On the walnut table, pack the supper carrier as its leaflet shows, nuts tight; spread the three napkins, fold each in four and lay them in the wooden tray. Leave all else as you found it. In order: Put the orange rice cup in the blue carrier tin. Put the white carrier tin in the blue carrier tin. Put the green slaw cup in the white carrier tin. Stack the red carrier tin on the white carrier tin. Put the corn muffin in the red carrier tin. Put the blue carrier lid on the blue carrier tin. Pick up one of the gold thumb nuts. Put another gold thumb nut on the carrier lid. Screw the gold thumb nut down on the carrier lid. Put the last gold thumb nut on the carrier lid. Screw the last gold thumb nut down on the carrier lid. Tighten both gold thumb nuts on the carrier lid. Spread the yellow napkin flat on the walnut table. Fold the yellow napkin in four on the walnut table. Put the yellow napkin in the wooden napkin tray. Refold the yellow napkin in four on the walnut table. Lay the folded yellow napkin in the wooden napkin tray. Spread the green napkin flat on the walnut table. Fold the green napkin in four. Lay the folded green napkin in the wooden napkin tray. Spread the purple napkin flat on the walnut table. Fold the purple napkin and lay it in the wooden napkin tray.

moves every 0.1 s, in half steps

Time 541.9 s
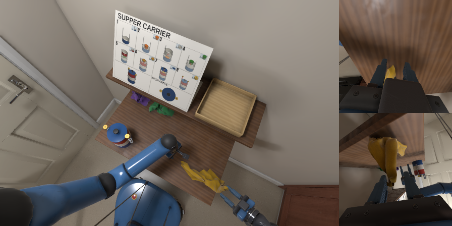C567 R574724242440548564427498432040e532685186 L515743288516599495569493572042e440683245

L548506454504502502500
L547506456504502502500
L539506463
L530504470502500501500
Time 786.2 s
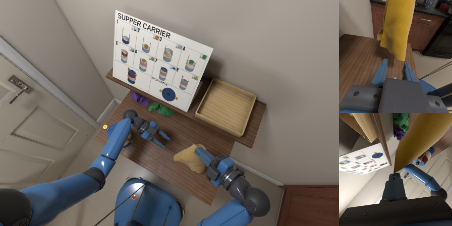C567 R530654278440540569479575437002e526684194 L502713297578539451447500415039e427683252

R490500493505482503500 L507502508497514496500
R490500493504482502500 L507502508497514496500
R490500493503482504500 L508504506498514499500
R491500491503480504500 L507502508498514499500
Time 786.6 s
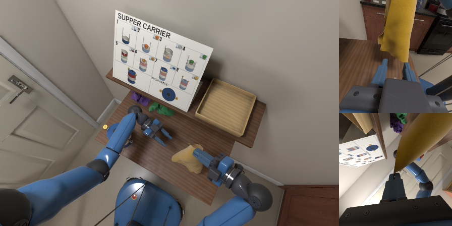C567 R528654277431537562485577437002e527683195 L504713298574536443439500421039e431680260

R493500492504480502500 L507502508499514497500
R490500493504482502500 L509502509499516497500
R490500493505482504500 L507504508499516497500
R493500492505482503500 L507502508499512497500
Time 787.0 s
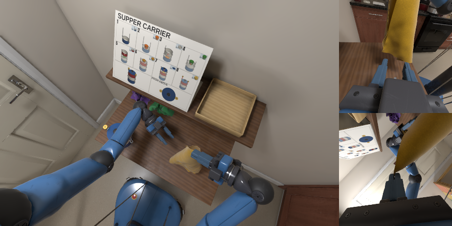C567 R526654275421533551493578438002e529683198 L506714300566534433429500430039e435675269

R494500493504486502500 L506502507498510499500
R494500495502488501500 L505500504498510499500
R495500496502492501500 L501500503
R497498496502496501500 L501500503500504500500
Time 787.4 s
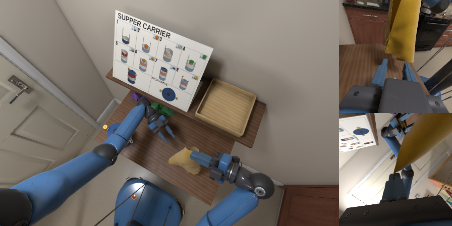C567 R525655274416532545497579439002e531682199 L507714301562532429425500434039e438672274

R496498498500498500500 L500500500
R498500499
hold
hold
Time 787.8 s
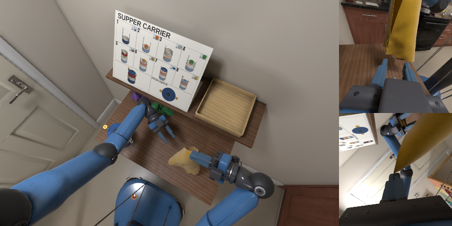C567 R525655274416531544498580440002e531682199 L507715302561532428424500435039e439671275

hold
hold
hold
hold
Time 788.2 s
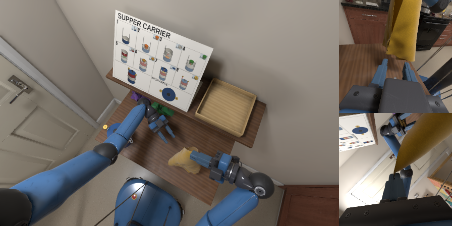C567 R525655274416531544498580439002e531682199 L507715302561532428424500435039e439671275

hold
hold
hold
hold
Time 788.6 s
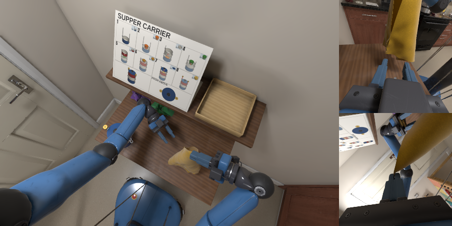C567 R525655274416531544498580439002e531682199 L507715302561532428424500435039e439671275

hold
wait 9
L501500498
L503500499500498500500
L505500498500496500500
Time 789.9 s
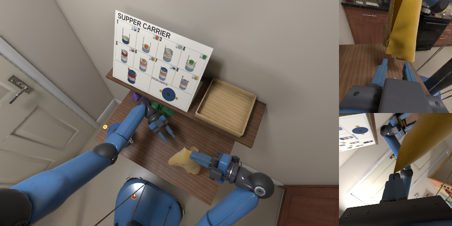C567 R525655274416531544498580439002e531682199 L507715301562532428424500435039e439671275

L508500497499496497496
L511502496499494497500
L513502495498492499495
L516502494498492499497
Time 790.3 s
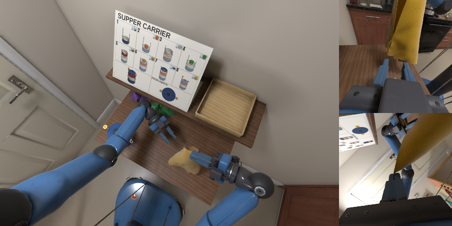C567 R525655274416531544498580439002e531682199 L510715301565531431427500431034e438673273

L516502494498492499495
L515502496498492499500
L515502496499490497497
L513502495499490497500
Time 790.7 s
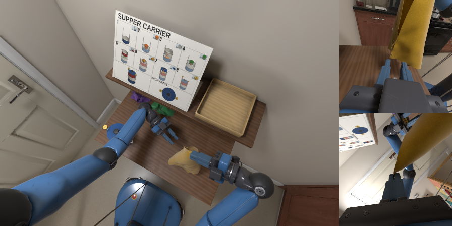C567 R525655274416531544498580439002e531682199 L513716300570529435432500427026e438674270

L513502495498492499496
L515500496498492499500
L516502494499492497500
L511502494499494497500
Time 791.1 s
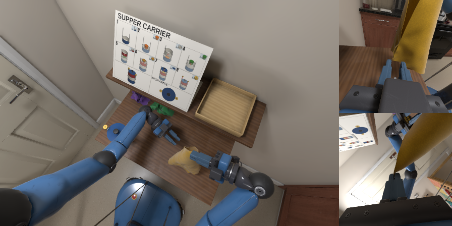C567 R525655274416531544498580439002e531682199 L516716299574528439436500423022e437676267

L508500497498494499500
L507500499
L503500499500498500497
L500500500500498500497
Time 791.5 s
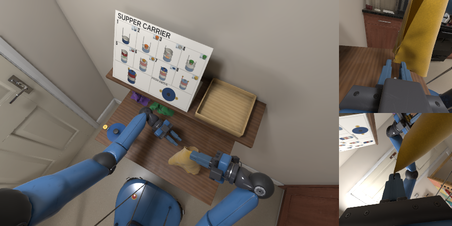C567 R525655274416531544498580439002e531682199 L518716298576527441439500421022e437676266

hold
hold
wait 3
L501500498
L504500497
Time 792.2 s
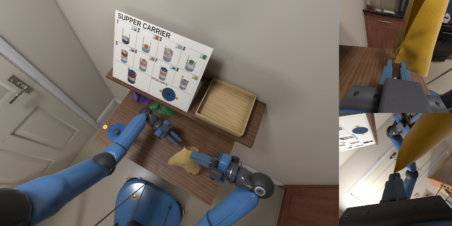C567 R525655274416531544498580439002e531682199 L518716298576527442439500421019e437676266

L506500496501500498500
L507500494499500497500
L510502493499498497500
L511502494499498497500
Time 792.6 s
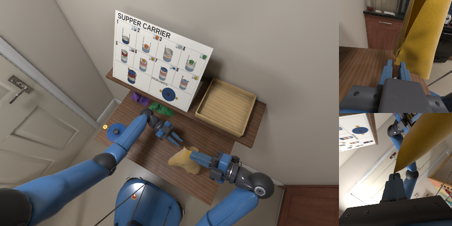C567 R525655274416531544498580439002e531682199 L520717297577526442440500420019e438676265

L512502493497498496500
L512502493
L512502493498498499500
L512502493497498496500
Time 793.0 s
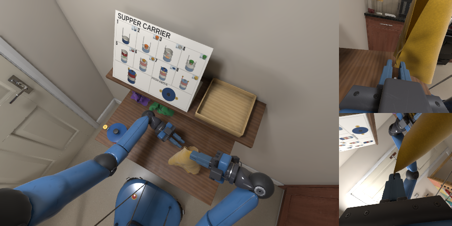C567 R525655274416531544498580439002e531682199 L523717296579523443441500419019e438676265

L512502493497498496500
L512502493499496497500
L512502493499496497500
L511502492497498496500
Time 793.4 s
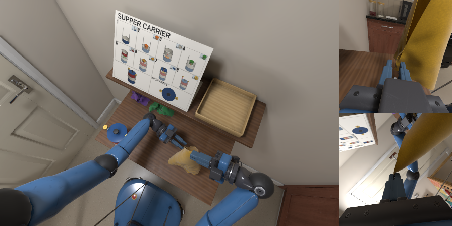C567 R525655274416531544498580439002e531682199 L526718294580520444443500418019e439677264

L511500494
L509502495
L505500498498500499500
L503500499
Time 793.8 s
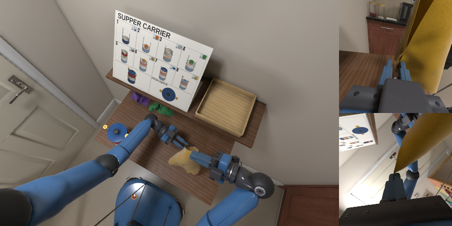C567 R525655274416531544498580439002e531682199 L527718293581519444443500418019e440676264

L501500498
hold
hold
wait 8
L500498500500498500497
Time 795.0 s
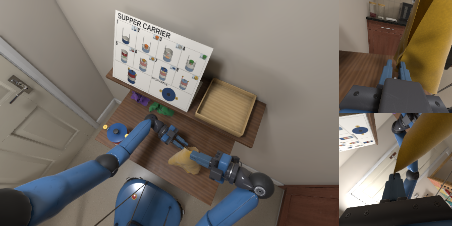C567 R525655274416531544498580439002e531682199 L527718293581519444443500418019e440676264

L501498498500498500497
hold
L501500498501500498497
L499500497500500500495
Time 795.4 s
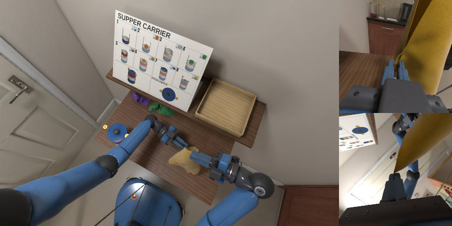C567 R525655274416531544498580440002e531682199 L527718293581518445444500417011e440677264

L499500497500500500496
L499500497500500500497
L499498497
L499498497500500500497
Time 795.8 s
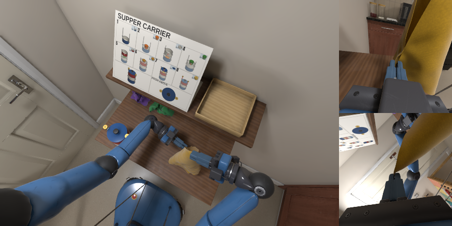C567 R525655274416531544498580439002e531682199 L527718292581519445444500417002e439677263

L499500497
L499500497500500500505
L498500499500500500497
hold
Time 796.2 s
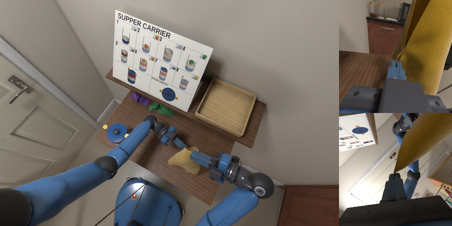C567 R525655274416531544498580439002e531682199 L527718292581519445444500417002e439677262

hold
L501498498
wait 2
L498500499
L498500499500500500504
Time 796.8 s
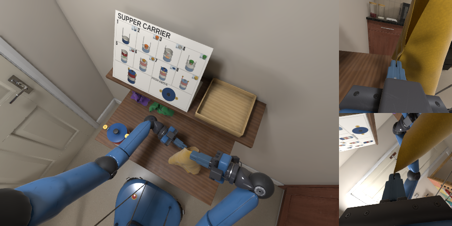C567 R525655274416531544498580439002e531682199 L527718292581519445444500417002e439677262

hold
hold
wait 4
R500500500498502499500 L497498501502500501500
R503500499 L494496504505498503500
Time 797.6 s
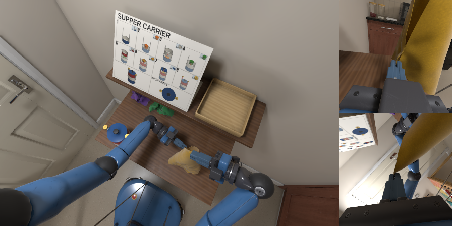C567 R525655274416532544498579439002e530682199 L527718292581520445444500417002e439677262

R505500498496504498500 L489494506508498506500
R510502498495508496500 L485492508512496508500
R512504499492510494500 L482488511514494509500
R512504499490512493500 L478488510515494509500
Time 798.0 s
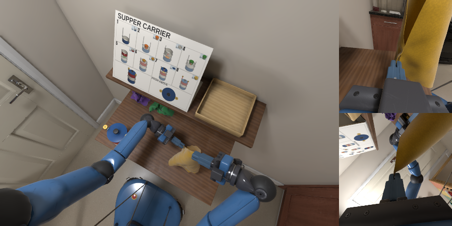C567 R527655274419536547497577436002e531682199 L524717294581528449446504416002e435680258

R512504499492512494500 L477488511517494510500
R512504497492512494500 L476488513516494512500
R514504498492512494500 L476488513516492512500
R513504500489512495500 L478486514516492512500
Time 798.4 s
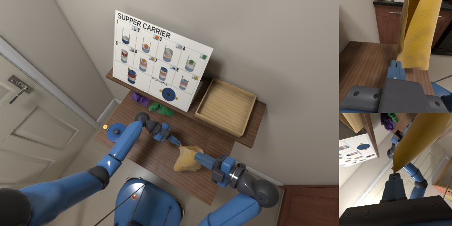C567 R530656273427544552493572431002e531682198 L518714297581543459451511414002e431682252

R513508500489512495500 L478484514518494513500
R515510500492514494500 L478484514519494511500
R518512504492514494500 L479482512519492511500
R520512505490516493500 L482480511518492513500
